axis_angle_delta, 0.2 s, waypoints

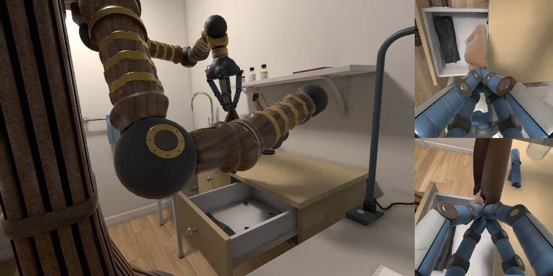R 485 -209 328, 1 86 -51, 81 -31 -50, 10, tips 0 -16 179, 12 -1 179, 0 15 179, -8 2 178. L 485 -107 465, 14 -1 -99, 70 70 9, 0, tips 0 8 182, 11 -3 184, 1 -12 184, -13 1 183. Base. Camera 0 -781 494, 48 86 -18, 86 -50 -7

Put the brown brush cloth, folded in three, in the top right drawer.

right position: -0.2 0.8 -0.2; rotation: 0.46 0.81 -0.37 4.0; gripper: 0.0; thumb: 0.0 1.4 -0.8; index: -1.8 0.0 -1.1; middle: 0.0 -1.9 -1.1; ring: 1.7 -0.3 -1.1
left position: -0.3 0.2 0.4; rotation: 0.99 -0.11 0.00 0.5; gripper: 0.0; thumb: 0.0 -1.8 -1.0; index: -2.7 0.3 -1.5; middle: -0.1 2.7 -1.6; ring: 2.6 -0.1 -1.6
base: 0.1 0.0 0.0
